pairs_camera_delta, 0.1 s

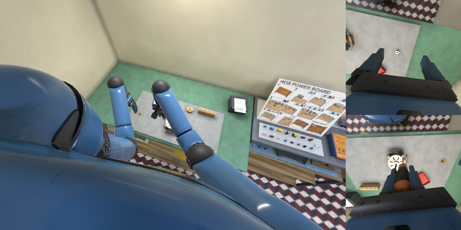R -51 -3 797, 0 49 87, -98 -16 9, 30. L -277 -41 884, 0 50 87, -94 -29 16, 94. Base. Head 25 60. Camera 912, 0 -50 -87

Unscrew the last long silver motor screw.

R: position x=+1 y=+2 z=+2 rotation rx=+0.0 ry=-14.1 rz=-24.7 grip=-6 | L: position x=+0 y=+0 z=+1 | base forward=+0 left=+0 turn_left=+0.0 | head pan=-0.1 tilt=+0.0
